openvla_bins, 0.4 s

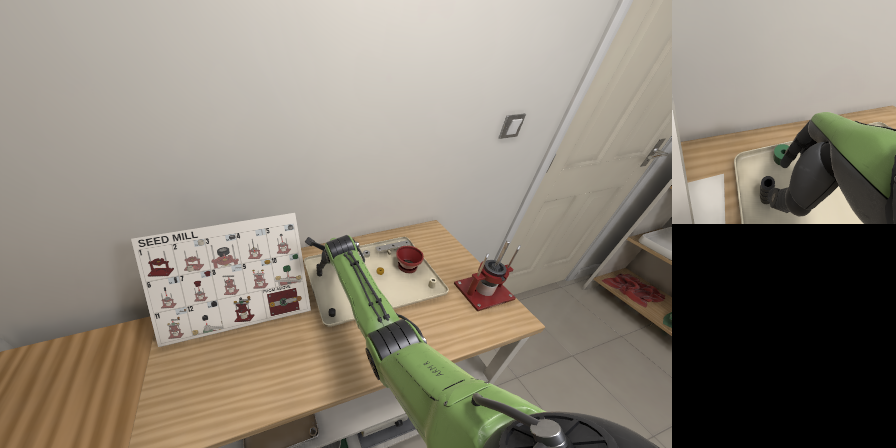R -39 123 908, -40 63 67, 36 -57 74, 17, tips 15 25 124, 15 70 125, 6 43 74, -10 40 66. Base. Camera 1581, 0 -80 -61

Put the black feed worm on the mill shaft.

119 141 140 128 124 125 47 128 128 128 128 128 128 128 128 128 128 128 128 128 128 128
